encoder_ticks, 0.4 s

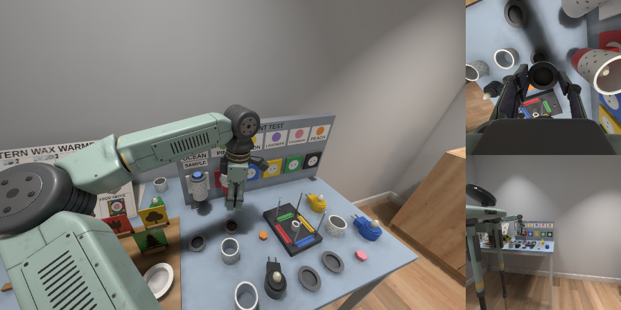R joints -42 114 68 117 60 100 27, 577 -142 138, 2 5 -100, 95 -31 0, 54. Torso joints 545. Base. Camera 242 -28 499, 82 -27 -51, -31 -95 0
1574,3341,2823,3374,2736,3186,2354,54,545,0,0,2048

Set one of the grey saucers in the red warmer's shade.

1623,3315,2745,3253,2765,3301,2904,52,545,0,0,2048
